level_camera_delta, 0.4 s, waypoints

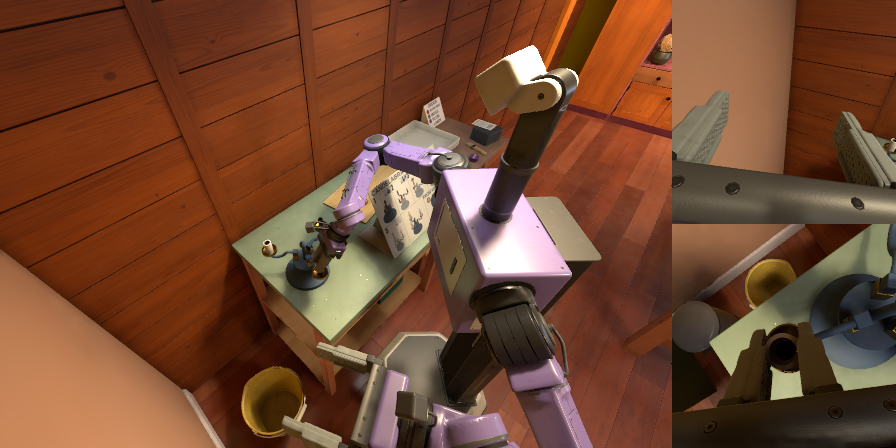R -89 807 599, -48 86 -18, -33 0 94, 26. L -52 455 132, -93 7 35, 36 13 92, 94. Base. Camera 1001, -3 72 69, 100 4 0

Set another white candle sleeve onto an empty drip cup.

R500525500500500500497 L500500500
